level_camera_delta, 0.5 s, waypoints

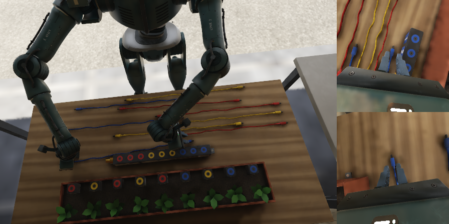R -486 864 147, -49 87 -9, -17 1 99, 19. L 39 844 236, 50 86 10, 19 0 -98, 19. Base. Camera 1729, -4 92 40, 100 4 0

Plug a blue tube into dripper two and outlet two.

R485529498500498500500 L511552504501498500500
